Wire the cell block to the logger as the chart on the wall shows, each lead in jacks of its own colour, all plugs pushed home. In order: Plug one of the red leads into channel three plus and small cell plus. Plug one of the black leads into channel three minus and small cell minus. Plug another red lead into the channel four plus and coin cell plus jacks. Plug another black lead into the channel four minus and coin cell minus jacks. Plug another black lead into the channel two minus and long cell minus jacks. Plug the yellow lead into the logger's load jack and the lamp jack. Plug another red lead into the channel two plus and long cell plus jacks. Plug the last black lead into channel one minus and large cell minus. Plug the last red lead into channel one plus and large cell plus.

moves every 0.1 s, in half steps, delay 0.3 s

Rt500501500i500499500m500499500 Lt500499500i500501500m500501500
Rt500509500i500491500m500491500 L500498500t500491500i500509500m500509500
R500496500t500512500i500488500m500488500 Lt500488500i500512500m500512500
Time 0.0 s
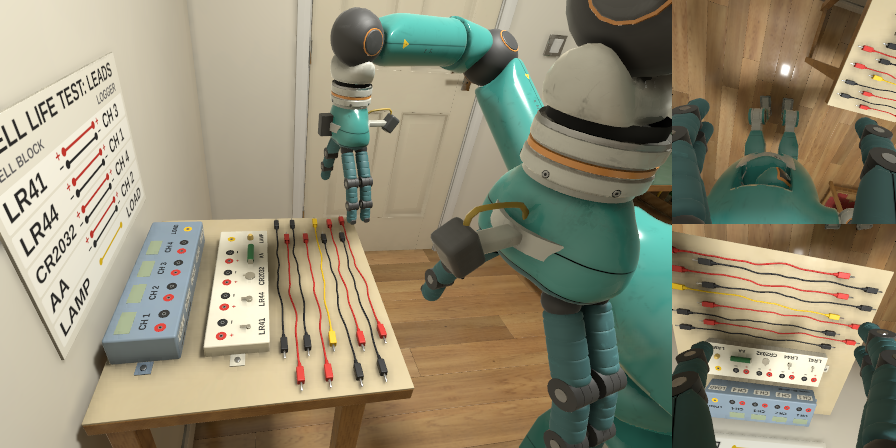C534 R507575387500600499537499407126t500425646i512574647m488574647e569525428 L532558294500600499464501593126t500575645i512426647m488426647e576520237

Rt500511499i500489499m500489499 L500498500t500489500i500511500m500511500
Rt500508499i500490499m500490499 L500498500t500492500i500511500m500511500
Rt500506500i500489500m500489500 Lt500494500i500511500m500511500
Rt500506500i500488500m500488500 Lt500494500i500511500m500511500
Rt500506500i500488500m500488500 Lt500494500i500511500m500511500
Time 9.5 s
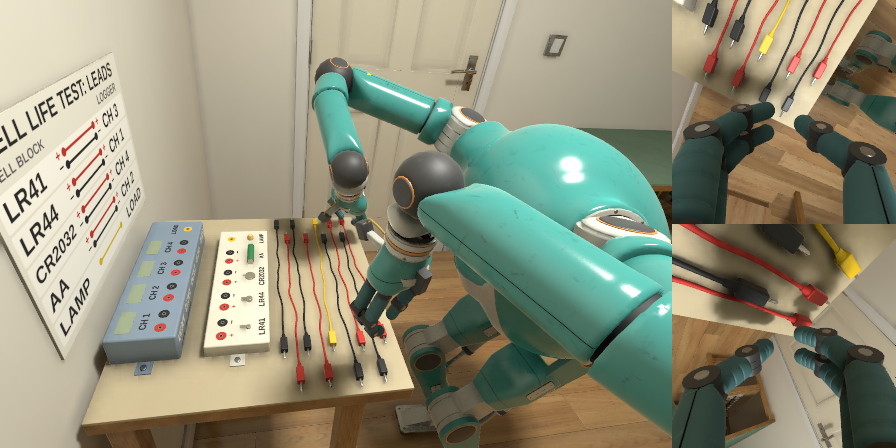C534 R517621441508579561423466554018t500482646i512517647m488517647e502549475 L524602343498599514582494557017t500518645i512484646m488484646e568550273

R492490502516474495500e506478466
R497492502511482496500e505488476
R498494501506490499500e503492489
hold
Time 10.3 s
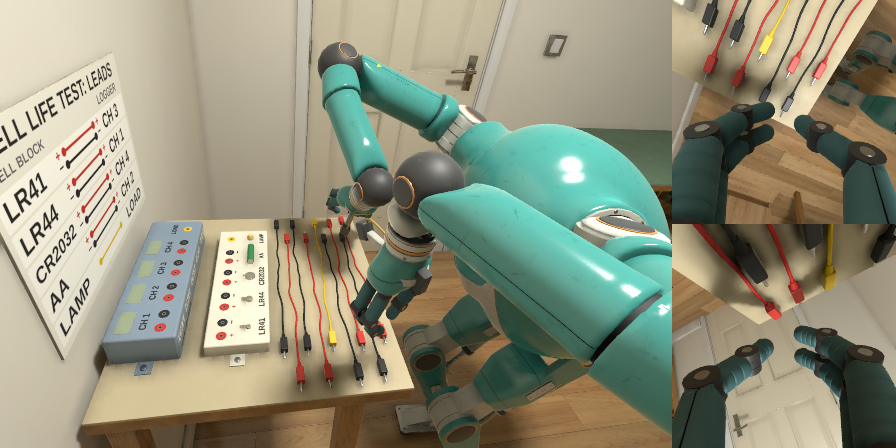C534 R515617442485566574406468510018t500482646i512517647m488517647e504540460 L524602343498599514582494557017t500518645i512484646m488484646e568550273

R501530525e503492498
R501540530500498500500e498506504
R500544528e490524511
R501536518e491520505
R500526507
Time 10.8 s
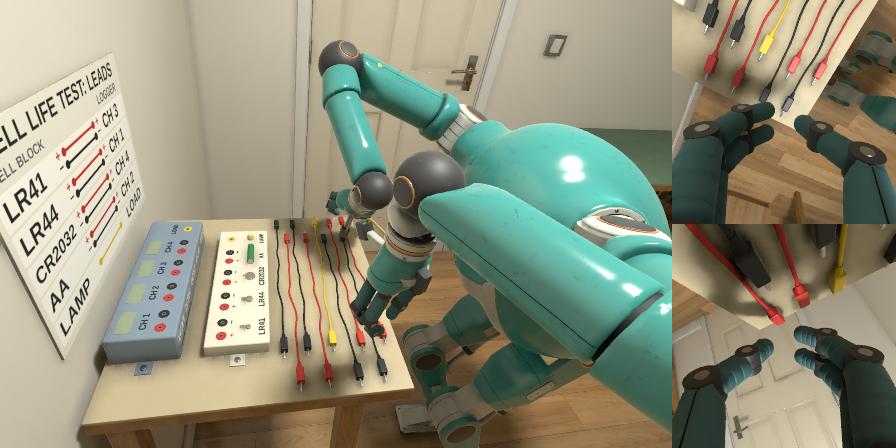C534 R515621446485565574406467510018t500482646i512517647m488517647e504539460 L524602343498599514582494557017t500518645i512484646m488484646e568549273

R500516500
R499510498
hold
Rt500496502
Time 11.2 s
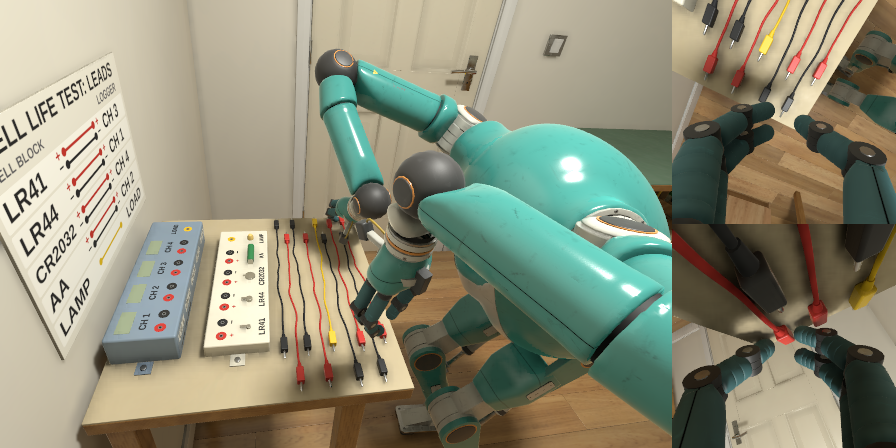C534 R515628449485565575406468509016t500484645i512517647m488517647e503543460 L525602343498599514582494557017t500518645i512484646m488484646e568550273

hold
Rt500495502
Rt500501502i500495500m500495500
Rt500503501i500494500m500494500
Rt500503501i500494500m500494500
Rt500504501i500494500m500494500
Rt500498501i500499500m500494500
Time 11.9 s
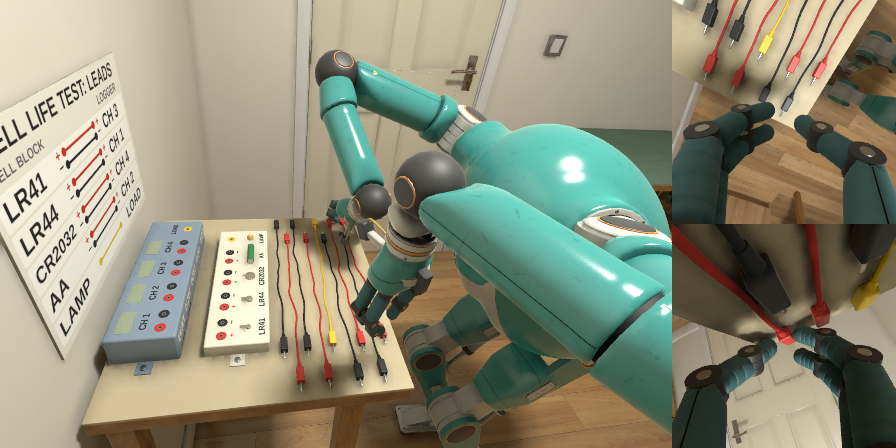C534 R516628449485565575406468509012t500486645i512515647m488515647e503544460 L525602343498599514582494557017t500518645i512484646m488484646e568550273

Ri500499499m500494499
R498506501t500506497i500493497m500495497
Rt500518491i500483493m500488493
Rt500528484i500475488m500481489
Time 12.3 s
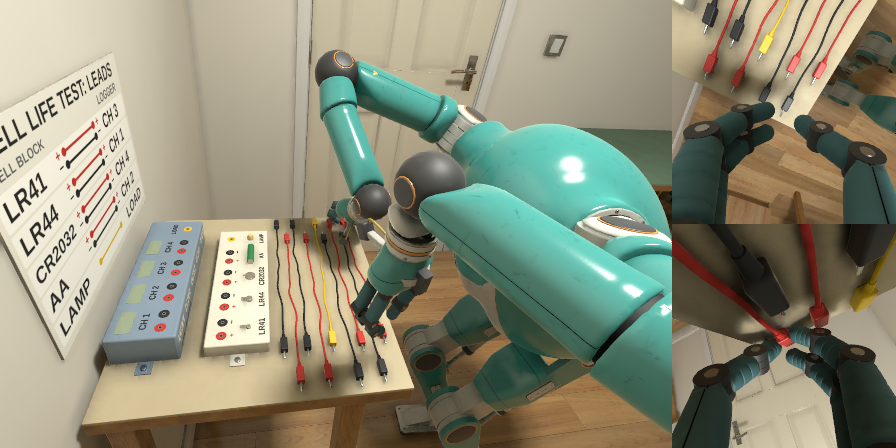C534 R515628449485565574406467509004t500489645i512513647m488508647e503544460 L525602343498599514582494557017t500518645i512484646m488484646e568550273

Rt500528482i500471485m500482489
Rt500526483m500485491
Rt500525484
hold
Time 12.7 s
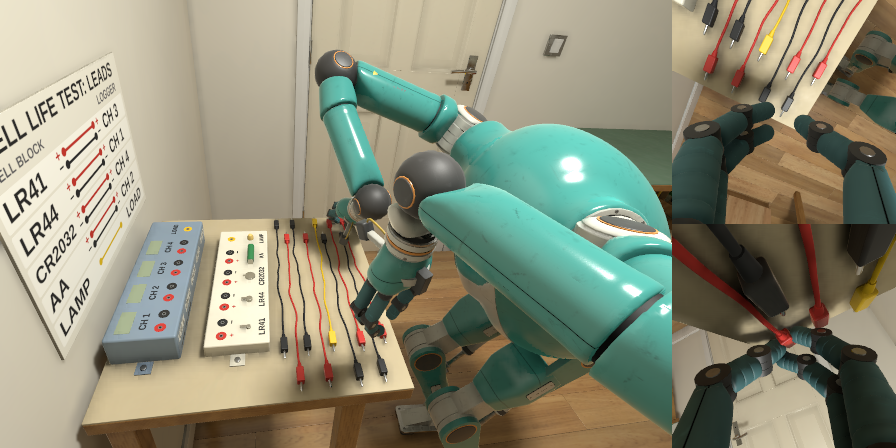C534 R515628449485565574406467509000t500494643i512513647m488499642e503544460 L525602343498599514582494557017t500518645i512484646m488484646e568550273

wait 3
R497502499 L501502502497500499500
R499490498 L503508512487500498500
R499478498497500499500 L504514526475500497500
R496470498488502500500t500520489i500473487m500491495 L506518538464502494500
R492470495478504499500t500514493i500477490m500495498 L509522546455502492500
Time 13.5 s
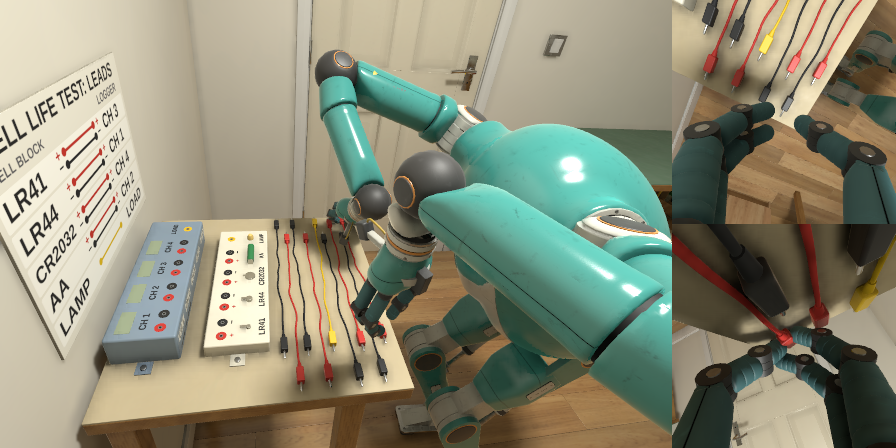C534 R515628449485565574406467509000t500494643i512513647m488498642e503544460 L525602343498599513582494557017t500518645i512484646m488484646e568550273

R489476493467506499500t500509496i500482492m500499500 L508526549451500492500e382484607
R484482493455508499500t500509496 L508528549449500493500e393482622
R484488493451510499500 L511526549449502493500e411474635
R484488493451510499500 L511528549451502492500e430466649
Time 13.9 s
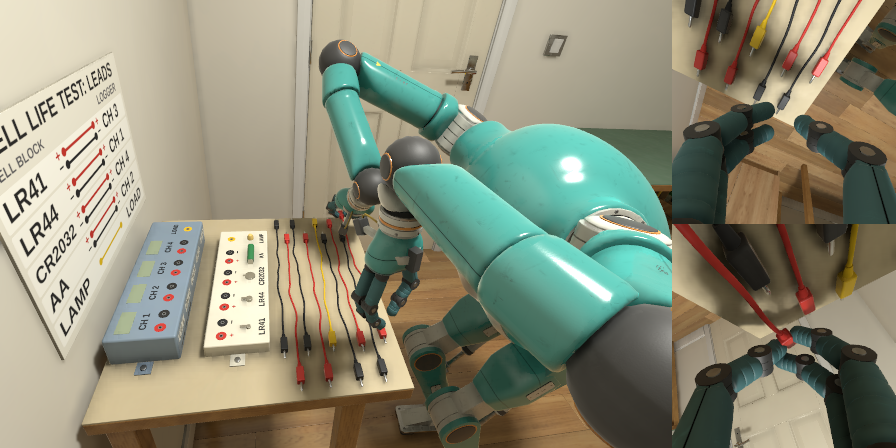C534 R514623448486572568406469514000t500493643i512513647m488498642e505539467 L526606350502599487583505556017t500518645i512484646m488484646e548548286

R484488493451510499500 L510528548452502494500e449468656
R484490493451510499500 L512530547454502493500e464478659
R484492493453508500500 L509524539461500493500e482486634
R483490491453508500500 L506518529471500494500e494494604
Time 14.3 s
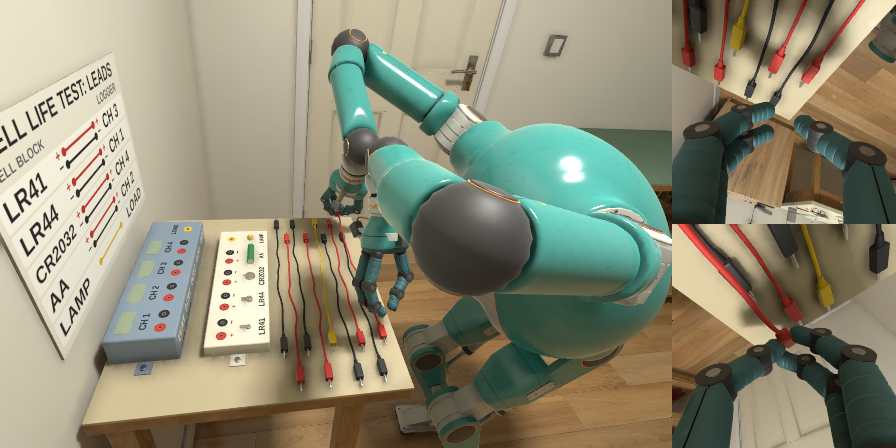C534 R511620446490591540407477530000t500493644i512513647m488499643e512536490 L528612359507587451584522550017t500518645i512484646m488484646e528543315

R486492492453510500500 L505510516485500498500
R489494493458510500500
R492496495472506500500 L500500500
R496498498487502501500
